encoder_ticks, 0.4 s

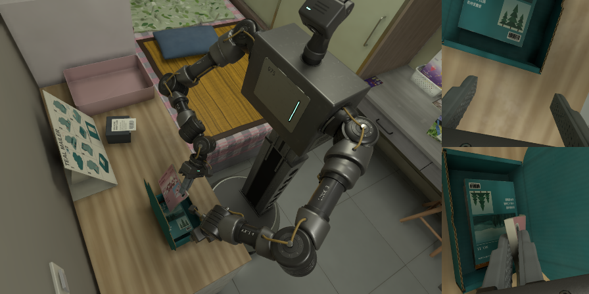R joints 42 24 -83 113 -23 -69 16, 469 -20 173, 60 31 -74, 77 2 63, 8. L joints 78 26 -113 94 -51 -8 65, 487 154 136, -1 -21 -98, -100 0 1, 84. Torso joints 929. Base. Camera 750 399 1227, -41 -40 -82, -82 56 14
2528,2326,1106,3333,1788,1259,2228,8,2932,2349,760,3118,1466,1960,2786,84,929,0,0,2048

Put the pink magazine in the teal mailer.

2519,2134,1153,3142,1748,1188,2265,0,2932,2348,760,3117,1465,1960,2786,84,929,0,0,2048
